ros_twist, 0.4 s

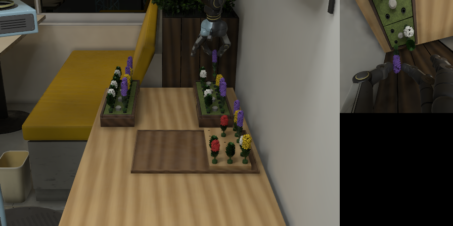R 981 -27 202, 26 25 -93, -65 76 2, 20, tips 0 -22 175, 30 96 176, 0 21 178, -30 94 176. Base. Camera -223 -1707 780, 46 80 -39, 87 -50 0

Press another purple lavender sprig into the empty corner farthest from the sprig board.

twist: {linear: {x: 0.001, y: 0.002, z: -0.018}, angular: {x: 0.00, y: 0.00, z: 0.00}}
gripper: {position: 0.004}
thumb: {thumb_x: 0.000, thumb_y: 0.000, thumb_z: 0.000}
index: {index_x: 0.000, index_y: 0.000, index_z: 0.000}
middle: {middle_x: 0.000, middle_y: 0.000, middle_z: 0.000}
ring: {ring_x: 0.000, ring_y: 0.000, ring_z: 0.000}
cmd_vel: {linear: {x: 0.000, y: 0.000}, angular: {z: 0.000}}
